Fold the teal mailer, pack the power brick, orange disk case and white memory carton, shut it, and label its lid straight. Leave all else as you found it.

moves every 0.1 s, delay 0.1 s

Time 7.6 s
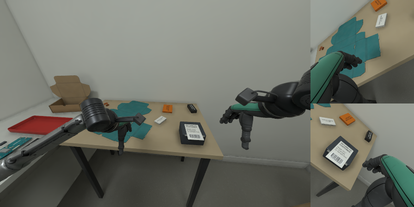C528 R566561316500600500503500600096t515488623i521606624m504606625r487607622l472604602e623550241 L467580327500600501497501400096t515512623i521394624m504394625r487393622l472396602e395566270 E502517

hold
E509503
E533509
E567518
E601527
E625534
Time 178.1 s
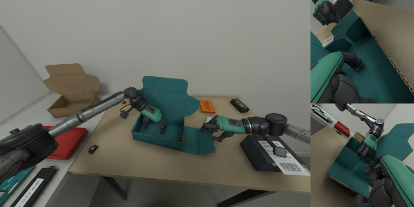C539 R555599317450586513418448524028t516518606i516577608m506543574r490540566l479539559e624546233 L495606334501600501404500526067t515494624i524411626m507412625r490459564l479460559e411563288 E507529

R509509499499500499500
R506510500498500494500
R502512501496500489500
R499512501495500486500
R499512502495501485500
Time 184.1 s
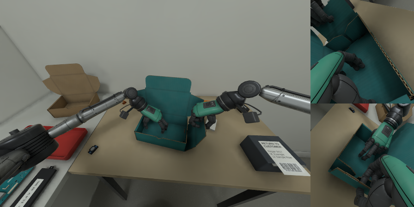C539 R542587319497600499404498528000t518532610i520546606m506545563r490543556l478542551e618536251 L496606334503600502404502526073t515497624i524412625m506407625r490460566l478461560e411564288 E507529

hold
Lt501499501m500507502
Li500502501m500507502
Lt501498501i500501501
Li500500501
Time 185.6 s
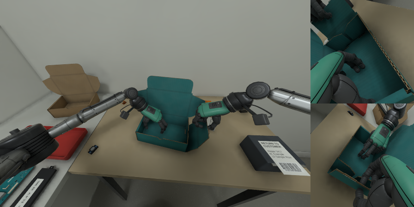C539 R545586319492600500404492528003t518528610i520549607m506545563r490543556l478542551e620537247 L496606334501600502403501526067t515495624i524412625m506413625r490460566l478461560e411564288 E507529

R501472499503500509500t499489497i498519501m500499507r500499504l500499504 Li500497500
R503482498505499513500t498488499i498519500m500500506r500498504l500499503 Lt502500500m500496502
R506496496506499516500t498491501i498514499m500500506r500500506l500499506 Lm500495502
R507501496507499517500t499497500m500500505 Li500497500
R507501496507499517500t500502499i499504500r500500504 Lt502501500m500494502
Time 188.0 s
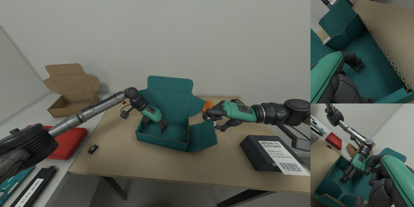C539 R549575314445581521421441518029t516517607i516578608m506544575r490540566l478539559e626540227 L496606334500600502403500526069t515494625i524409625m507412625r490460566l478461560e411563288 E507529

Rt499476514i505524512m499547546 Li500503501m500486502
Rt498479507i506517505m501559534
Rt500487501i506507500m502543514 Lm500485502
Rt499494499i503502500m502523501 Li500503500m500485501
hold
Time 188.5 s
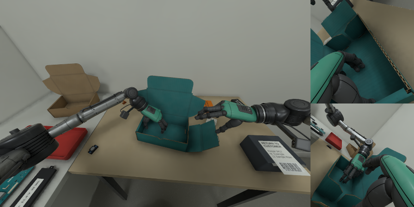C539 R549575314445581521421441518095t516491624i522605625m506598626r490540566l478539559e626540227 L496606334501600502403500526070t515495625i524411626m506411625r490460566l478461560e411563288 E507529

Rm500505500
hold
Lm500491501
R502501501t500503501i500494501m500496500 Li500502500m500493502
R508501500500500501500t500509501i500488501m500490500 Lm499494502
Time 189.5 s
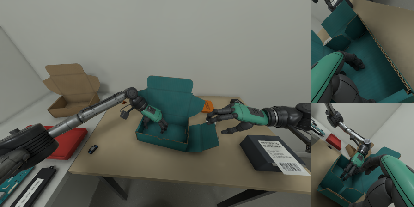C539 R557577312442579521423439518068t515504624i524586626m506589625r490540566l478539559e626539223 L496606334501600502404501526072t515497624i524413625m506406625r490460566l478461560e411564288 E507529

R521512496500500502500t500512500i500494500m500488500e500504491 Lm500499502
R519515497500500502500t500509500i500495500m500495500e499511493 Li500498500m500500502
R516517497500499502500t500503500i500496500m500495500e499512495
R515520498t500502500e499511497 Lt502505499m500501502
R509521499500500501500t501506499i500495499m500494499e499510500
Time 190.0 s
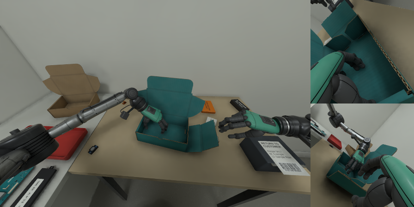C539 R568584309439577522425436517042t515518624i524575626m506576625r490540566l478539559e626542219 L496606334502600502404501526073t515497624i524411625m506407625r490460566l478461560e411564288 E507529

R502519502t500501500i500499500m500499500 Lt502504499m500502502
R496518503i500501500 Lm500502502
R493518503 Lt502503499m500503501
R493514503
Lt502502500m500504502
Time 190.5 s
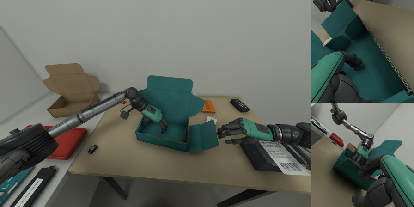C539 R568593310439576522426435517039t515520624i524574625m506574625r490540566l478539559e625547220 L496606334502600502404501526073t515498624i524411625m506408625r490460566l478461560e411564288 E507529

hold
Lt501501500i499500500m500505502
Rm500501500 Lt501501499
Lt501501499m500506501
R495501503500500501500 Lt501500500m500507502
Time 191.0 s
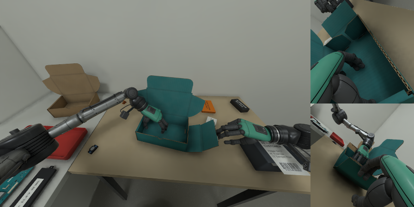C539 R567593310439576522426435517040t515519624i524574625m506574625r490540566l478539559e625547221 L496606334502600502404501526073t516497624i523411625m506408625r490460566l478461560e411564288 E507529

R488501504500500502500 Lm500507502
R480497506501500503500 Lt501499500i501499500m501508502
R476490508501500503500
R473485509500499502500 Lm500509501
R470483510500499503500e495516506 Lt500499500m500510501
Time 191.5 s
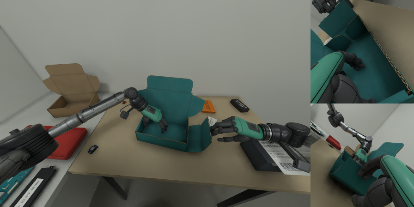C539 R559590312435572523429431516040t515519624i524574625m506575625r490540566l478539559e625550222 L496606334502600502404501526072t516496624i524410625m506407625r490460566l478461560e411564288 E507529

R468484510501500504500e493522506
R468487510501500503500e491524508 Lt500498500m500511501
R468492511501500502500e490525510 Lt500498501m500512501
R470496510500500502500e489524511
R474501509501500503500e488524509 Lm500513501
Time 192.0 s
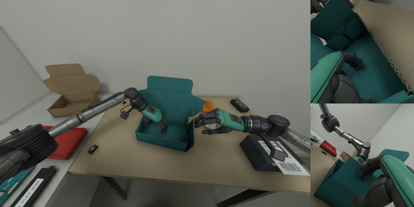C539 R543583316431569524432428514040t515519624i524574625m506575625r490540566l478539559e621560227 L496606334502600502404501526072t516496624i524410625m506408625r490460566l478461560e411564288 E507529

R481505507501500505500e486526505 Lt499497501
R486510506e487523503 Lm500514500
R489512505499501497500e492512504
R490511504497501490500e500497507 Lm501515500
R490510504496501484500e505485511
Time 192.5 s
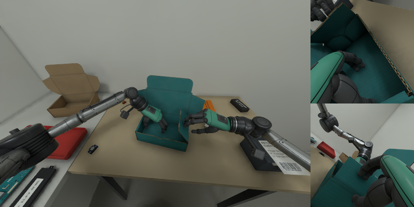C539 R534586319431568524433427514040t515519624i524575625m506575625r490540566l478539559e615571230 L496606334501600502403500526070t515495625i524410625m506411625r490460566l478461560e411563288 E507529

R490509503494501480500 Lt499498500i499501500
R491508503494502477500i500498500 Lm500509501
R491509502493502476500 Lm500507501
R491509502493502475500i500498500m500499500 Lm500505501
R492510503493502476500i500498500
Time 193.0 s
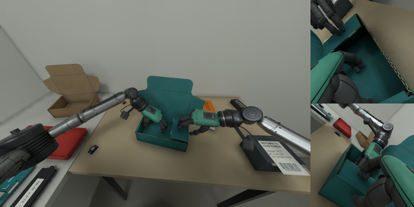C539 R531592319462591516412459523040t515519624i524575625m506575625r490540566l478539559e617563238 L496606334501600502404500526068t515495624i524410625m507415625r490460566l478461560e411564289 E507529

R493511503494502477500 Lm500503502
R495511503495502479500 Lt499499500
R496510504495502482500 Li500502501m500502502
R498508504496502487500 Lm499501502
Lm499500502
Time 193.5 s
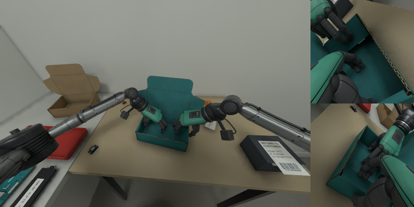C539 R530597319498600507404496528039t515519624i524573625m506574625r490540566l478539559e612559252 L496606334501600502403500526067t515495624i523411626m507415625r490460566l478461560e411564288 E507529

R500502502500500498500 Lt499500500i500501500m499500501
Ri500501500 Lt499501500m499499501
Lm499498501
R500503502t500505500i500499500
R501504503499500499500i500499500 Lt499502500i501502500m499497502
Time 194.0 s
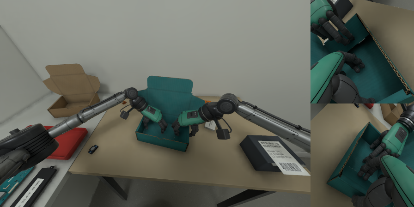C539 R530597319502600507404500528040t515519624i524574625m506574625r490540566l478539559e611559254 L496606334501600502403500526067t515494624i523410626m506414625r490460566l478461560e411564288 E507529

R502505503499500497500t500505500 Lm499496502
R502505503499500496500t500506499i499496499m500496499
R502505503499500496500r500500499l501501499 Lt500503500m499495502
R503505502t500505499i499494499m500495499r500500498l501501498 Li501502500m500494502
R503505501500500500500 Lt500504500
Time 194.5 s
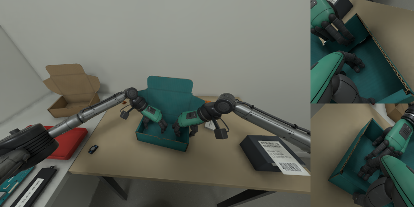C539 R531599320507600505404505528032t515525624i523572625m506572625r490540565l479539559e610559255 L496606334501600502403500526067t515494624i524410625m506414625r490460566l478461560e411564288 E507529

R504504501500500501500 Lm500493502
R504503501500500503500i500496500m500497500r500500499 Lt500505500i500502500
R504503501501499505500t500503499 Lm499492502
R504503501502499507500
R504502501502500508500t500503500i500496500m500497500 Lt500506500m499491502
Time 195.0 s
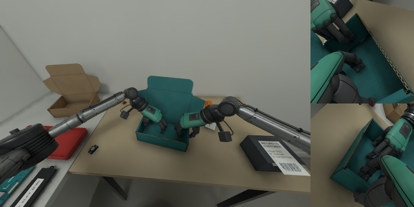C539 R532600319501600507404499527025t515529623i524570625m506570625r490540563l479540557e612560252 L496606334501600502403500526067t515493624i524411625m507413625r490460566l478461560e411563288 E507529

R505501501502500510500t500502500i500496499m500497499
R505500501503499511500t500502500 Lt500507499m499490501
R504500502503499511500t500503500i499494499m500495499l500500499 Li499502500
R503499502502499510500t500504499i499494499m500495499r500501499 Lt500508499m499489501
R503500502502499509500t500505499i499494499m500495499
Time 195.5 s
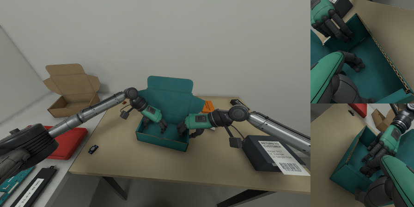C539 R533600319483598512405481526021t515533623i524569625m506568625r490540563l479540557e615561245 L496606334501600502404500526068t515494624i524411625m506411625r490460566l478461560e411563288 E507529

R502499502502500507500t500506498i499493498m500494498r500501499 Lm500491502
R501499502501500503500t501506498i499492498m500494498r500500499l500500499
R500499502500500499500t501507498m499493498 Li499501501
R500499502499500498500t501508498i500493499r500500499 Li499500501
Rt501510497i500492498m499493498 Lm500494502
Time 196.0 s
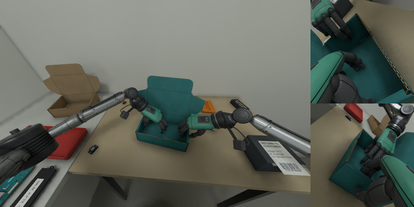C539 R533600319478597513406475525016t516535623i523566625m506566625r490541562l478540556e616562242 L496606334501600502404500526070t515495624i524412625m506409625r490460566l478461560e411564288 E507529

Rt501511496i499492498r500500499
Rt501513496i499490498m500492497l501500499
Rt501514496m500491497 Lt500506500i499499500m500495502
R500500502499500497500t501515495i499489497r500501498l500501499e501495504 Lm501495502
R500501502498501493500t501516494i498488496m500490496l500501498
R499504502497501491500t501513496i498490497m500491497r500501497 Lt501505499
R499507502498501492500t500509497i499492498m500493498l500501498 Li499499499m501496501
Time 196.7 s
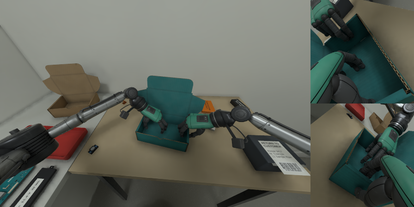C539 R533600319482598512406480526015t516535623i524565625m506565625r490542560l478541554e616560244 L496606334501600502404501526071t515496625i524412626m506409626r490460566l478461560e411564288 E507529

R499510502498500495500t500507498i499494499m499495499r499501498l500501498
R500513502498500496500t500506498i500495499m499497499r499501498 Li499498499m500497501
R500515502t500505498i500496499 Lt501503499
R500516502t500504499 Li500498500
R500515502i499495499 Lm501497502
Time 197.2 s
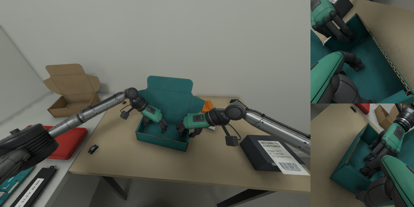C539 R532601319490599510404488527017t515533623i524566625m506565624r490543556l478542551e615560248 L496606334501600502403500526072t515497624i522410625m506409625r490460566l478461560e411564289 E507529

R501515501t501504499m500497500r500500501 Lt501503500i501500501
R501515501i499496499
Rr500499502l501499501 Lt501502500i502500501
Rr500499503 Lm501498502
Rm500498500l501499502 Lt501503499m501499502
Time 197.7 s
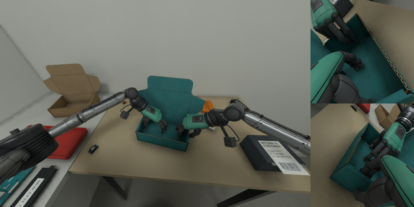C539 R532602320491599512404488526019t515531624i524565625m506565625r490543555l478542551e614560248 L496606334501600502403501526071t515495624i523410626m506409625r490460566l478461560e411564289 E507529

Li501501500
Lm500500502
Li501501500
Rt500504500r500499504
Lt501503500
Lm501500502
Lt501502500i501501499
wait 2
R502509501t501514496i499492498m500494498l500500501 Li499499500m501501502
R502503500t503526490i498486496m500488495
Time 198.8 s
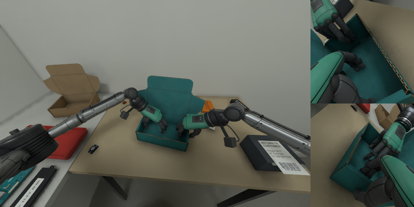C539 R532602320491599512404488526019t515531624i524565625m506565625r490542555l478541553e614560248 L496606334502600502403501526069t515494624i525411625m506409625r490460566l478461560e411564289 E507529

R503500501498500501500t504536483i497480493m499482492r500500502l500501500
R503497501499500503500r500501500l500501498 Lm500502501
R503495501500500506500i497479492m499481491
R504493501500500507500t505534483i497479492
R504493501501500506500r500500499 Lt500503500m500503502
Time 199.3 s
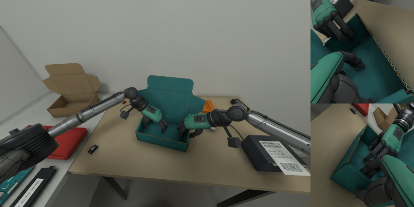C539 R533601319486598511405484526015t515534624i523564625m505564625r490543557l478541552e615560246 L496606334501600502403501526070t516494624i524410625m507409625r490460566l478461560e411563288 E507529

hold
Lt499503500
R502495502500501500500 Lt499504501i500501501
Lm499504503
Lm499505502
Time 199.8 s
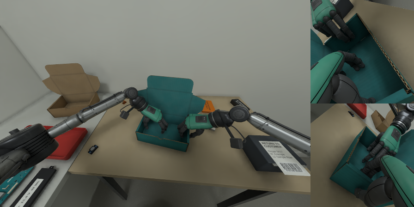C539 R533600319484598512405481525015t515534624i523564625m505564625r490544557l478541552e616560244 L496606334502600502403501526069t516494624i524410625m507409625r490460566l478461560e411563288 E507529

Lt498505500
hold
R502495501500500502500
R502495500501500508500 Lt498505499i500500499m499505501
R503496500503500515500 Lt498506499
R504496500504500515500
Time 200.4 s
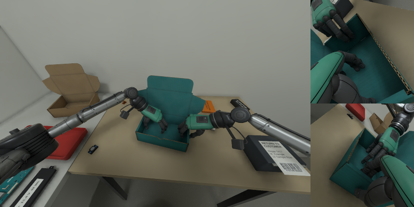C539 R533600318477597512406475525015t515534624i523564625m505563625r490544557l478541552e616561243 L496606333501600502404501526069t516494625i524411625m506410625r490460566l478461560e411563288 E507529

R504495501503500512500 Lm499505501
R503495501502500508500
R503495501501500506500
hold
R501496502500501501500
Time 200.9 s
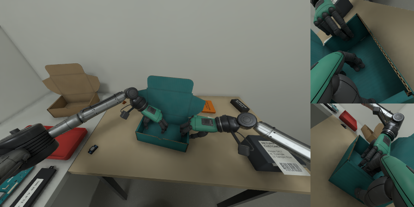C539 R533600318463591516411460522014t515534624i523563625m505563625r490544557l478541552e617563238 L496606333501600502404500526070t515495624i524411625m506410625r490460566l478461560e411563288 E507529

R501496502499501498500 Lt498505500m500505502
R500496502498501494500
R499497501496501490500
R499497501496502489500t503533483l501500499
R500497502497501493500 Lt498506499
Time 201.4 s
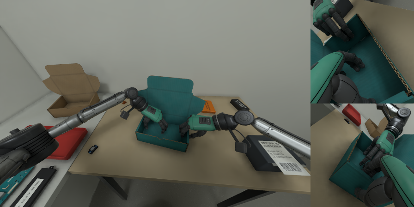C539 R533600318474596514407471524013t515535623i523563625m505563625r490543556l478541551e617562240 L496606334501600502404501526070t515495625i524411625m506410625r490460566l478461560e411563288 E507529

hold
hold
hold
Lm499505502
R500498501499501497500t503526489i499485495m501487494r500500499 Lt498503500
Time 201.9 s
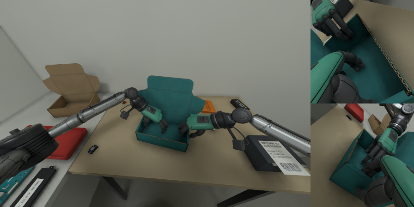C539 R533600318478597512406475525013t515535623i522563625m505562624r490543556l478541551e616561242 L496606334502600502404501526071t515497624i524411625m507410625r490460566l478461560e411564288 E507529

R498499501498502491500t501518493i500489497m501491496l500501500
R497500501496502487500t500513496i500492498m501493498e496492516
R496502501495501485500t500509497i499494498m500495498 Lt499502499
R497503501495501484500t500508498i499496499m500497499 Lm499505501
R498504501496501485500t500506498i500497499m500498499
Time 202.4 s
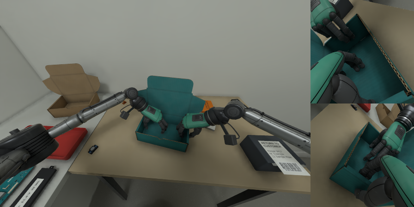C539 R532600319496600508404494528014t514532624i523562625m507562624r490543555l478542550e614559249 L496606334502600502404501526071t514497624i524411625m506410625r490460566l478461560e411564288 E507529

R499504501497501489500t500505498i500498500m500499500 Lt499501500
Ri500499500m500500501r500500501l501499501
Rt500504499 Lt499500500
Rr500499502l501499502 Lt500499500m500505502
R501503501r500499502
Rt502512496i499494498m499495498r500499503l500499502 Lm500506502
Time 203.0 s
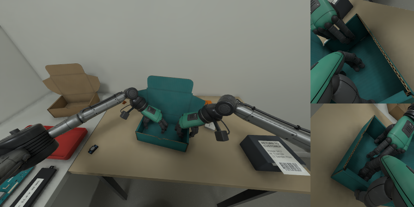C539 R532600319508600505405506529016t514532624i524563625m507563625r490543557l479541551e611558254 L496606334501600502404501526071t514497624i524411625m506410625r490460566l478461560e411564288 E507529

Rt504525490i498487496m499488495
R501503501500500501500t505535483i497482493m499483492r499500500
R502502501501500505500i498482493r500501498l500501499 Lt500499501
R503502500502499509500t505534483i498482493m499483492
R502501501502499511500r500501498l500501498 Lt500498501
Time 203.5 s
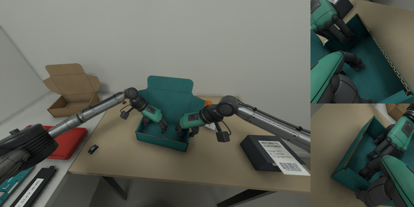C539 R532601318505600506404503529010t514535623i523560624m506560624r490542558l478540553e612558253 L496606334502600502404501526071t515496624i524411625m506410625r490460566l478461560e411564288 E507529

R501500501502499511500i498488495m499489494
R502499501502499512500
R502499501503499512500
R502498501503500513500 Lm500507501
R502498501502500513500 Lt500498500
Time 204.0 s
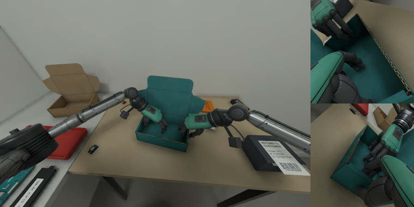C539 R533600318486598512405483526004t515537622i524556623m506556623r490544557l478541551e616559245 L496606334501600502404501526071t515496625i524411625m506410625r490460566l478461560e411563288 E507529

R502498501502500513500
R502498501502500512500t506533484i497486495m500487494 Lt500498500
R501497501502500511500
R501497501502500508500i497485494m499486493 Lm499507502
R500497501501500505500i496483493m498485492r500500498 Lm499507502
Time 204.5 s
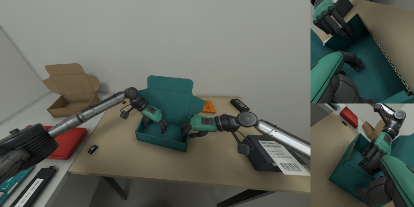C539 R533600318466593516410463524004t515539623i524557625m507558624r490544557l478541551e617562238 L496606334501600502404501526071t515496624i524411625m507410625r490460566l478461560e411563288 E507529

hold
hold
R498498502498500496500t505529486i498484493 Lt500497500
R497498502497500491500t504525489i498486494m498487493
R497498502497501489500t504522491i498488495m498489494 Lm499507501
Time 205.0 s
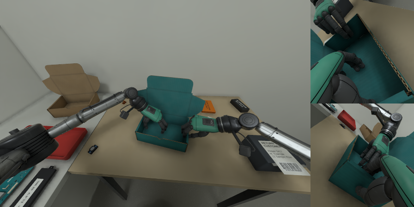C539 R533600318465592516411462524004t515539623i523557625m507558625r490544556l478541551e617562238 L496606334501600502404501526071t515497624i524411625m507410625r490460566l478461560e411564288 E507529

R497500501496501489500t503521491i498490495m499491494
R497501502496501489500t504520492i499491496m500492495e498492514 Lt500496500
R498502502497501489500t504518493i499492496m500493496
R498505502497501491500i499492497
R498508501498501494500t503517493i499493497
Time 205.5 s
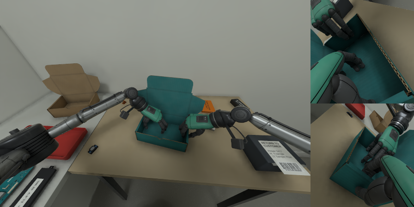C539 R533600318484598512406482527004t515538623i523557624m507557624r490544556l478541551e616559244 L496606334501600502404501527071t515497624i524411625m506410625r490460566l478461560e411564288 E507529

R498511501498500496500t503517494m499494497
R497513501498500497500t503516494 Lt501495501
R498515501498500498500
R498517501t502517493i498494498
R498518501m500495498
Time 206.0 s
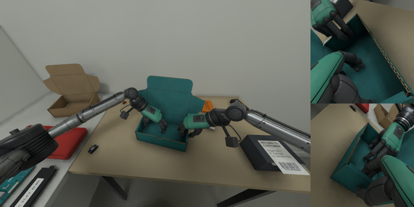C539 R532601319491599511405488528004t515537623i524556624m506557623r490544555l478541551e615559248 L496606334501600502404501526071t514497624i524411625m506410625r490460566l478461560e411564289 E507529

R498519501
hold
Lt502494501
hold
Lt503494501
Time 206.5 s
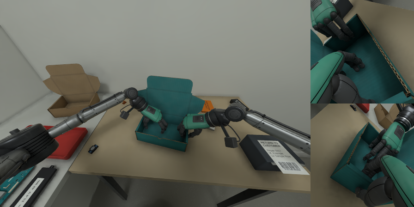C539 R532601319491599512405488528004t515537623i523556624m506556623r490544555l478541551e615559248 L496606334501600503404500526071t514496625i524411625m506410625r490460566l478461560e411564289 E507529

Lt503494500
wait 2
Lt503494500m501508502
L496514502
R498515501 L498510501t503496500
R499512501 L500505500
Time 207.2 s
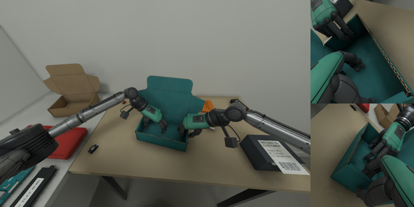C539 R532601319491599512405488528004t515536623i523556624m506556623r490544555l478541551e615559248 L496606334501600503404501526068t516494624i524411625m506411625r490460566l478461560e411564289 E507529

R499508501 L502495499e501493504
R499505501 L502483498t499502500
R499504501 L501463498t498504500m500499499
R500503500 L499449498t498504500m500494499
R501503499 L496445496500499500500m500493499
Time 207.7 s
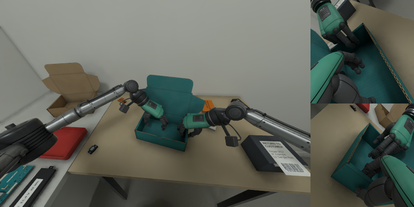C539 R532600318492599510405489528004t515537623i523557624m506557623r490544555l478541551e615558247 L497595332499600502403499526065t516494624i524411625m507417626r490460566l478461560e411560289 E507529

Rt502516495i499492497m499494497 L490449494500497500500m500495499
R501503499 L474462490500494500500e475483490
L458475485499490500500e461486477
R502503501499499500500 L450484482499488500500e454489466
R503503503499498500500 L448489482499488500500e454488460
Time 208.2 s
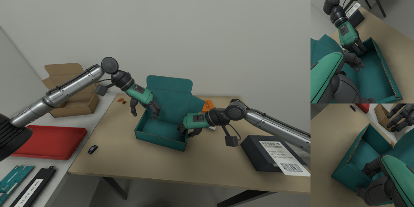C539 R532600318491599509405489528004t515538623i523558625m505558624r490544556l478541551e615558247 L484574326499600502401499515070t515495624i524411625m507411625r490460566l478461560e401551286 E507529

R505503507500496499500 L448490482499488499500
R507503510500494499500 L450491483499488499500
R507503512500492500500 L459493486499490500500
R508503514500491500500 L470495490499492500500
R508503515500491500500 L485497495
